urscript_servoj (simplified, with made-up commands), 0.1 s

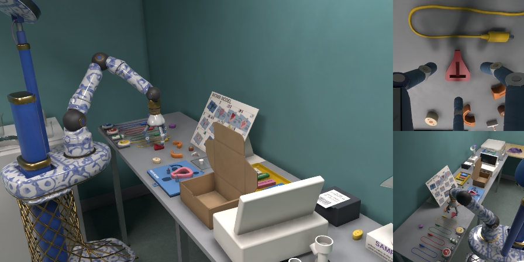R joints -24 39 -67 117 45 55 -23, 412 -188 936, 0 0 -100, 72 -69 0, 84, tips 0 -50 146, 43 25 147, -43 25 146. Torso joints 540. Base. Camera -684 -1743 1657, 62 71 -34, 74 -67 -5
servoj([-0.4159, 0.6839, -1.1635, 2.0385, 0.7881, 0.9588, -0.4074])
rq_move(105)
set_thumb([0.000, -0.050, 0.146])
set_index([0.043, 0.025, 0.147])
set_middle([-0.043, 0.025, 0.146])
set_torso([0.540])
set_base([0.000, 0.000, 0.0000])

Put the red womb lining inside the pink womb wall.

servoj([-0.3903, 0.6991, -1.1262, 2.0546, 0.8146, 0.9242, -0.4375])
rq_move(114)
set_thumb([0.000, -0.046, 0.146])
set_index([0.039, 0.023, 0.147])
set_middle([-0.039, 0.023, 0.146])
